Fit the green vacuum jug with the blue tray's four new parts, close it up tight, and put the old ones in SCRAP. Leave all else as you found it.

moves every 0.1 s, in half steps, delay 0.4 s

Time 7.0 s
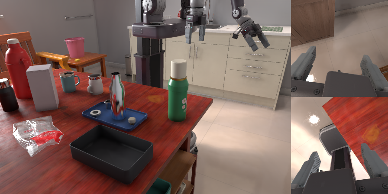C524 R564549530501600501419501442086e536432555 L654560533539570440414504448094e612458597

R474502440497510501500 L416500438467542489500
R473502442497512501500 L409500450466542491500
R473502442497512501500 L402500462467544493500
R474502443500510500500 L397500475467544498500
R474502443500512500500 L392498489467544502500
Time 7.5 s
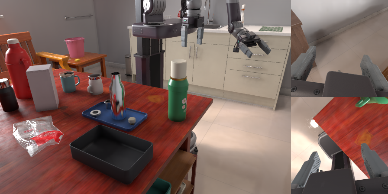C524 R556550513501600501413501451086e534435545 L636561509521539410402509481094e611476586

R474502440497512501500 L392498502466544504500
R473502442497512501500 L395496517467542507500
R474502443497510501500 L396498527469542510500
R474502443499510502500 L402518537478542511500
R474502443499512502500 L406542546490540510500
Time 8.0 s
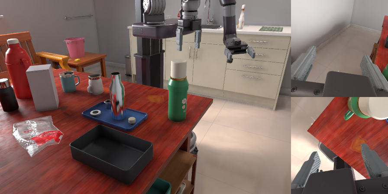C524 R550551498501600501408501460086e532438537 L612561502489514402401510513094e609487582

R474502443497512501500 L407568556501538507500
R475500445497510501500 L410586565507538504500
R479500452498510499500 L420590568511534504500
R483500461498508499500 L433578559511526504500
R489500478 L449550527506516501500
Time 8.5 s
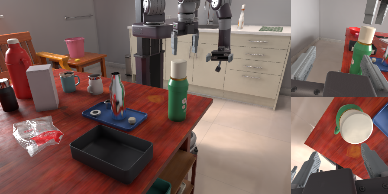C524 R543552482500600501405500470086e529442528 L586568511455495411411507545094e607503579

R496498495499502502500 L461522497
L478504490
L493498496502500501500
hold
L501498503500500500500
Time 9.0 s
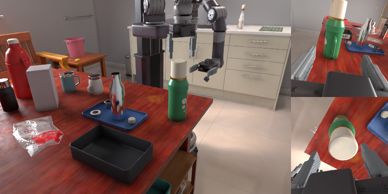C524 R538552472501600500403501476086e526447521 L569586522436500423423501564094e603519580

hold
hold
L501498503
R500496504 L500496504
hold
L501498503
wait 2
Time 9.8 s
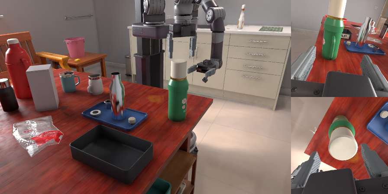C524 R538552472500600500403500476086e527447521 L567587521436500424424500564094e601520579

R494512499
R489526496
R487540495
R490546497
R495548502
R498544504
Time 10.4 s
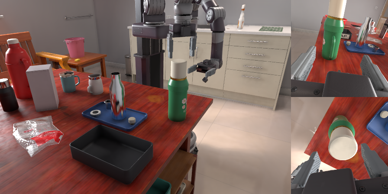C524 R538553472500600500403500476086e526447521 L567587521436500424424500564094e601520579

R500536504
R501524503
R501512503
hold
hold
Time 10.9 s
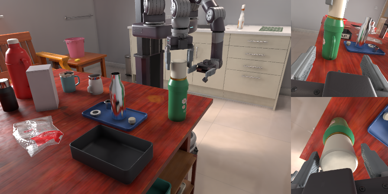C524 R536566471500600500403500476086e527455515 L567587521436500424424500564094e601520579

R500498504500500500471
hold
R499498502
hold
hold
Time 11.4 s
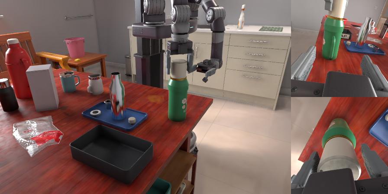C524 R536569471500600500403500476086e527457513 L567587521436500424424500564094e601520579

hold
R500490504
R502482505498498499500
R503480506498488499500
R503484511500480500500
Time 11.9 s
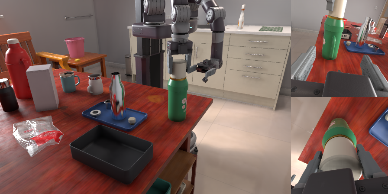C524 R536569471500600500403500476069e527457513 L567587521436500424424500564094e601520579

R506488515500470500500
R508492518500460500500
R510494524500454500500
R512494525500450500500
R512494525500448500500
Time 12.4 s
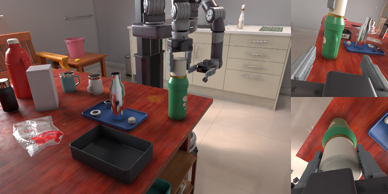C524 R537567472500600500406500466069e527455515 L567587521436500424424500564094e601520579

R511494526500446500500
R511494526501446498500
R511494526503448499500
R510494524500448500500
R511496526500446500500
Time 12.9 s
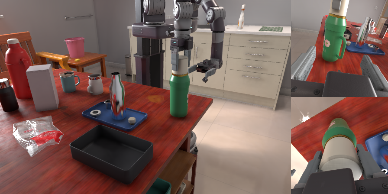C524 R540567477500600499430500429069e529453518 L567587521436500424424500564094e601520579

R511494526500446500500
R511494526500448500500
R511494526500448500500
R511494526500448500500
R511494526500446500500
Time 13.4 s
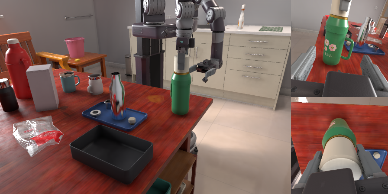C524 R543567483500600500473500404068e531451520 L567587521436500424424500564094e601520579

R511496526500446500500
R511496526500448500500
R510494524500448500500
R510494524502446501500
R511496526500446500500
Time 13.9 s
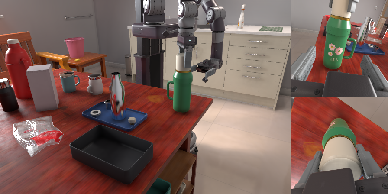C524 R546566490500600500522500402068e533449524 L567587521436500424424500564094e601520579

R511494526500448500500
R511494526500448500500
R509496525500448500500
R512496525501452498500
R516494534500470500500
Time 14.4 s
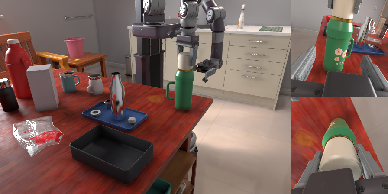C524 R549567496500600499566499425068e535448526 L567587521436500424424500564094e601520579

R521494546500488500500
R518500542
R511504529
R505510516502500501500
R502512505 L499498502
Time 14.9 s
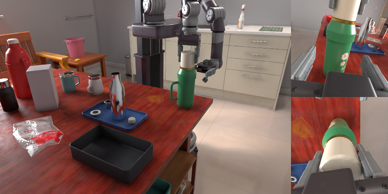C524 R552567503500600499589500455068e537447530 L567587521436500424424500564094e601520579

R499506502
hold
hold
hold
L487494491
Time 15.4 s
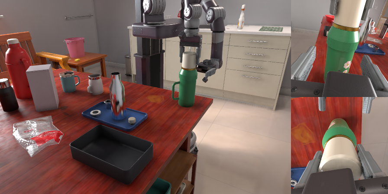C524 R555569508500600501590500456068e540448531 L567587521436500424424500564094e601520579

L471490477
L463488468
L462488465
L462490465
R501500503 L464492466
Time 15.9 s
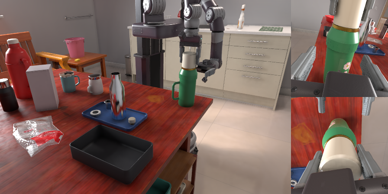C524 R555569508500600500590500456068e540448531 L565586519436500424424500564094e600519578

L470494468498500499500
L476498473
L480498478
L482500483
L489498492
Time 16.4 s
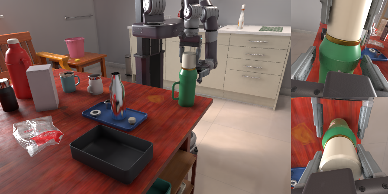C524 R555569508500600500590500456068e540448531 L554584509435500424424500565094e589519574

hold
hold
L501498503500500500485
hold
L502498501
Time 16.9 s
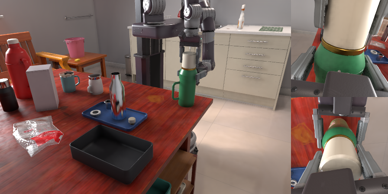C524 R555569508500600500590500456068e540448531 L550584504435499424424500565094e586520573

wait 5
R498490504 L502502501
R498478504 L502504501
R498466504 L501508503
R501462503 L500508504
R501456503
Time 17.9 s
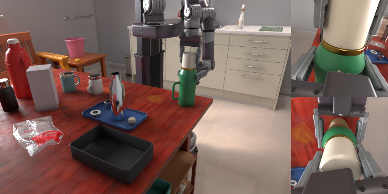C524 R555569508500600500590500455068e540448531 L551584505435500424424500565090e586520573

R500448500
R500448500 L501504503
R500458500500500500500 L500500504
R502474501 L500498504
hold
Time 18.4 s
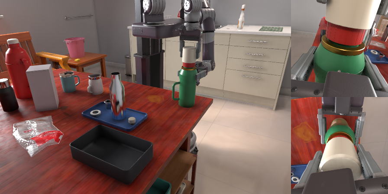C524 R555561508500600500590500456068e538442536 L551584504435499424424501565090e586521573

hold
hold
hold
L501498503
R493498501500506500500
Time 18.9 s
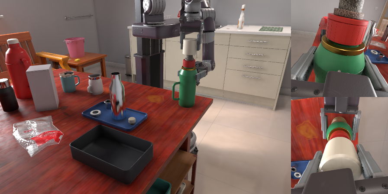C524 R555553508500600500590500456068e534437541 L551584504435499424424501565090e586521573

R484496496500518500500
R472496489499532502500
R459496484499546502500
R444504478499562502500
R431516476499576502500
R419534476499588502500
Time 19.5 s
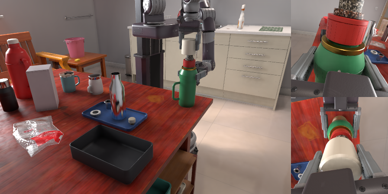C524 R551552506500600500583500445068e533437540 L551584504435499424424501565090e586520573

R411552479499598502500
R404568484499604502500
R403578490498606504500
R403582497498606504500e445558433
R405582503498606504500e438564439
